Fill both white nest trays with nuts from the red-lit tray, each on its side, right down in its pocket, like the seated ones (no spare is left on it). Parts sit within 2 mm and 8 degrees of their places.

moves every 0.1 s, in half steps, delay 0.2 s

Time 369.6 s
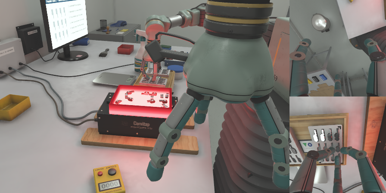C526 R508597497498600501431500428017t500483647i515508647m486508647e570529530 L521545305500600500504500600142t500582647i571459647m429459647e576507265

R500444404516406499500
R500458396519396498500
R503468393519394496500
R503476393520392492500e433450426
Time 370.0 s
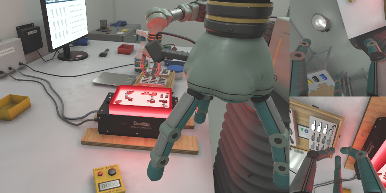C526 R507588485496600507465505407018t500483647i515508647m485509647e566523526 L521545305500600500504500600142t500582647i571459647m429459647e576507265

R503480393520392490500e433448418
R503482393521392488500
R501484392521394486500
R503488393523394484500
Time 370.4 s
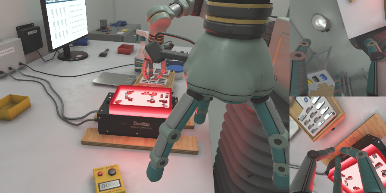C526 R507584468494599516525517405018t500483647i515508647m485509647e555515515 L521545305500600500505500600142t500582647i571459647m429459647e576507265

R501492392524394482500
R502496398522400480500
R502498409520410480500
R502500425518426483500
